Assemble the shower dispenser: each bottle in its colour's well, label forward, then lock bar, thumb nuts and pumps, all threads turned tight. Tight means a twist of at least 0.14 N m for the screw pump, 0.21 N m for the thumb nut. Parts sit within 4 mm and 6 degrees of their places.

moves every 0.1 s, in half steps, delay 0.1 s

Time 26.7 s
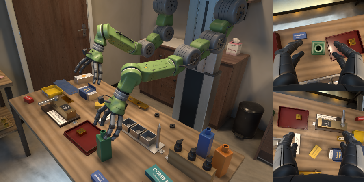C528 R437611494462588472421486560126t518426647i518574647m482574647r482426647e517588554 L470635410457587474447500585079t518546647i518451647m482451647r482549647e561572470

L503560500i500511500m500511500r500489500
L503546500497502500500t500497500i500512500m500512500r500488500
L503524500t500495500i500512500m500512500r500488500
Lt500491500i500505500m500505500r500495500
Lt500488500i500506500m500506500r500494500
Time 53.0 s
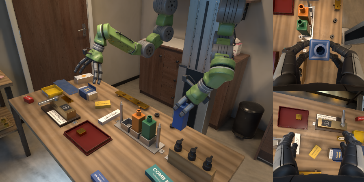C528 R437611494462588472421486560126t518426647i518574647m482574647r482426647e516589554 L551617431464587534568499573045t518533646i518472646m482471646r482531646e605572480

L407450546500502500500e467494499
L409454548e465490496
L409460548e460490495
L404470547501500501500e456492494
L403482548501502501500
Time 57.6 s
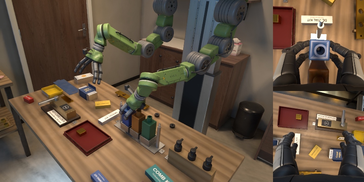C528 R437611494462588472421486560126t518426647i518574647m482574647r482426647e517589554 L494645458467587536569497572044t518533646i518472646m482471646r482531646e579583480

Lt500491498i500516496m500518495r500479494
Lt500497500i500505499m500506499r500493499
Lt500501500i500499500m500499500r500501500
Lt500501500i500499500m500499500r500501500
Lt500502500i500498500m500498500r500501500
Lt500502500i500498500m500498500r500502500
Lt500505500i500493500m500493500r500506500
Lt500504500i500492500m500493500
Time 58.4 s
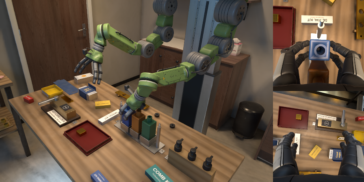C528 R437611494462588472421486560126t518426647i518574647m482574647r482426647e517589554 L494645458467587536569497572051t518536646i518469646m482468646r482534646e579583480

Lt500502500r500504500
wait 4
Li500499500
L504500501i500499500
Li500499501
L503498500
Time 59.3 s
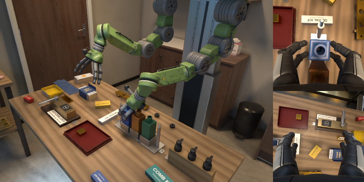C528 R437611494462588472421486560126t518426647i518574647m482574647r482426647e517589554 L494645459467587536569497572062t518539646i518462646m482462646r482539646e579583480

L503498500
hold
R501498504 L503496500t500503500i500497500m500496500r500503500
R500498520503500500500 L501480501t500506500i500494500m500493500r500506500
R496498541504502501500 L501458504
R490498568507502501500 L502434510
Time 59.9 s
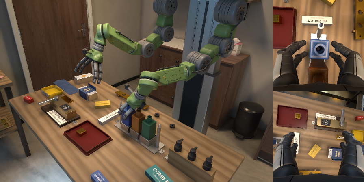C528 R437611497462589473422485560126t518426647i518574647m482574647r482426647e517589555 L494642458466587535569497572070t518543646i518457647m482457646r482543647e579583480

R487498591510502501500 L502418524497502497500
R484498605511502503500 L502426555491502492500
R482498613514504503500 L503448586486502486500
R482498619514504503500 L503486606484502485500
R480498618514504503500 L501520610483502483500
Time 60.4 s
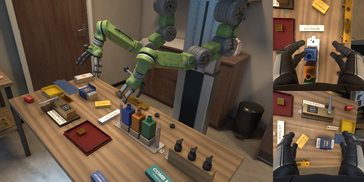C528 R432611524460590483423478560126t518426647i518574647m482574647r482426647e519590563 L495626472473592528569499572074t518545646i518455647m482455646r482545646e580578487

R482500616514504503500 L503540609483502483500
R482498613514504503500 L501544607484502485500
R483500615516504501500 L503546606484502485500
R483498615516502501500 L504546607483502483500
R483498615514502503500 L504546607484502485500
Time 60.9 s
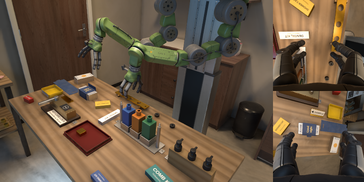C528 R426611556458591495425469559126t518426647i518574647m482574647r482426647e520591570 L495637501488598513570499571074t518545646i518455647m482455646r482545646e580580501

R482498616514504503500 L504544607486502486500
R483498615514504503500 L504540599487500487500
R483498615514504503500 L504536588489500492500
R483498615516504504500 L505528566
R483498612513504504500 L505518547500502500500
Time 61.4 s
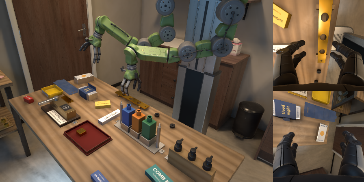C528 R420612588457590507427461556126t518426647i518574647m482574647r482426647e517591577 L496649527500600500571500570074t518545646i518455647m482455646r482545646e572579513

R484496605510502504500 L505508524
R487496596507502501500
R491496575504502501500
R495498551
R498498525
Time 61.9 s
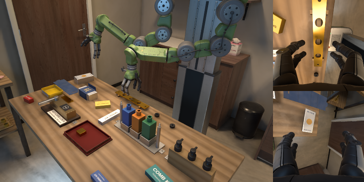C528 R416612613456589513429456555126t518426647i518574647m482574647r482426647e511589585 L496651532500600500571500570074t518545646i518455647m482455646r482545646e572579515

hold
hold
hold
hold
hold
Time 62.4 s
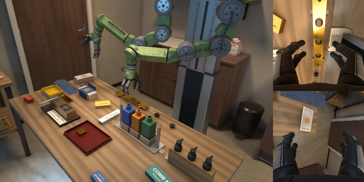C528 R416611615455588514429456555126t518426647i518574647m482574647r482426647e511589586 L496651532500600500571500570074t518545646i518455647m482455646r482545646e572579515

R504496499
hold
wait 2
R503498500 L503516500t500494500i500505500m500506500r500494500
L503534497499498499500t500488500i500511500m500512500r500489500
L503546497t500488500i500512500m500512500r500488500
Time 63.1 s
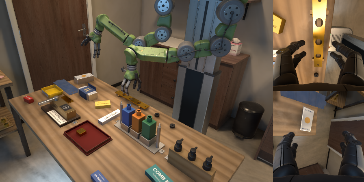C528 R416611615455588514429456555126t518426647i518574647m482574647r482426647e511589586 L496652532500600500571500570072t518544646i518456647m482456646r482544646e572580515

L503552500t500488500i500512500m500512500r500488500
L503550500t500489500i500512500m500512500r500488500
L503538500t500498500i500505499m500504500r500496499
L503520500t500492498i500513497m500512497r500487497
Li500510498m500509498r500490498
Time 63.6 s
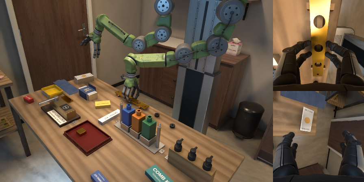C528 R416611615455588514429456555126t518426647i518574647m482574647r482426647e511589586 L496665531501600500571500571040t518528646i518472646m482472646r482528646e569583516

Lt500492498i500510498m500511498r500490498
Lt500492498i500511497m500512497r500489497
Lt500491498i500513497m500513497r500487497
Lt500490497i500514496m500515496r500486496
Lt500489497i500515496m500516496r500485496
Lt500488497i500517495m500517495r500484496
L503496500t500487497i500518495m500519495r500482495
L503480500t500486496i500520494m500520494r500481494
L503460494i500521493m500521493r500480493
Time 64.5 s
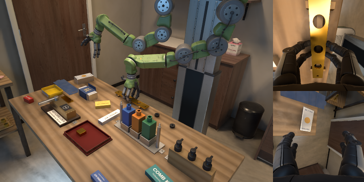C528 R416611615455588514429456555126t518426647i518574647m482574647r482426647e511589586 L496666531500600500571500571037t518526646i518473646m482473646r482526646e569583516

L504440473t500485495i500522493m500523492r500479493
L509430448t500484494i500523492r500477492
L513432426
L512440414
L513448406
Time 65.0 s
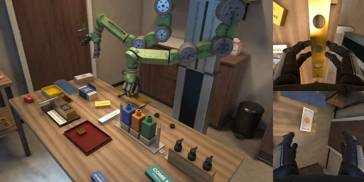C528 R416611615455588514429456555126t518426647i518574647m482574647r482426647e511589586 L498651522500600500571500571036t518526646i518473646m482474646r482526646e574580511

L513454404
L513456404
L514454402
L516456404m500524491
L514456405
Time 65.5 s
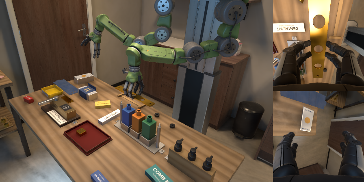C528 R416611615455588514429456555126t518426647i518574647m482574647r482426647e511589586 L501639496500600500571500571036t518526646i518473646m482474646r482526646e578577502

L516456404
L514456402
L514462402
L514470402
L514484402
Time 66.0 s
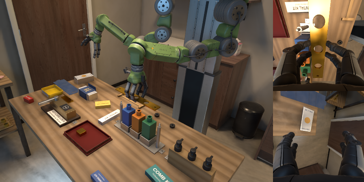C528 R416611615455588514429456555126t518426647i518574647m482574647r482426647e511589586 L504628469500600500571500571036t518526646i518473646m482474646r482526646e577572493

L514494408
L513502426
L511506449
L507504476
hold
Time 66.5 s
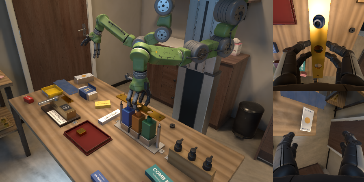C528 R416611615455588514429456555126t518426647i518574647m482574647r482426647e511589586 L507627447501600500571499571036t518526646i518473646m482474646r482526646e574570484

hold
hold
L503498500
L503504500
L503508500500502500500
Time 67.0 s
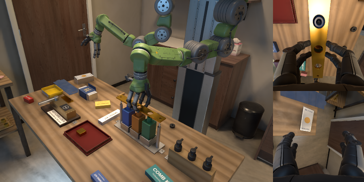C528 R416611615455588514429456555126t518426647i518574647m482574647r482426647e511589586 L507627447500600500571500571036t518526646i518473646m482474646r482526646e574571484

L503508500
L501508501
L501508501499500501500
L503508500
L504510501
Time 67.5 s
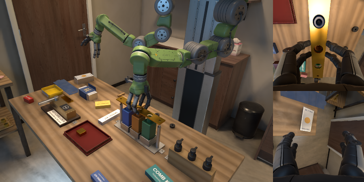C528 R416611615455588514429456555126t518426647i518574647m482574647r482426647e511589586 L506630447500600499571500570036t518526646i518473646m482474646r482526646e575572484

L503510500
L503510500
L504508499
L506508500
L503508500
